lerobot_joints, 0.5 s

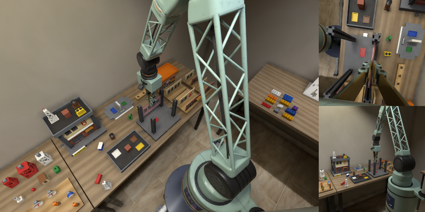R joints 89 25 128 0 28 80, 37 -570 127, 0 1 -100, 19 -98 -1, 5. Torso joints 30. Base. Camera 343 -22 930, -33 -49 -80, -83 55 1
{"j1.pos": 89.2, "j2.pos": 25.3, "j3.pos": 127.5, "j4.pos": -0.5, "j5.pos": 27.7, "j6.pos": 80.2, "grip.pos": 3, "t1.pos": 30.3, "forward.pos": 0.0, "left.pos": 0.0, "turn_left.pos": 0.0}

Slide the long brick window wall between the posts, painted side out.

{"j1.pos": 89.2, "j2.pos": 29.0, "j3.pos": 129.2, "j4.pos": -0.6, "j5.pos": 22.0, "j6.pos": 80.3, "grip.pos": 0, "t1.pos": 30.4, "forward.pos": -0.2, "left.pos": -0.1, "turn_left.pos": 0.0}
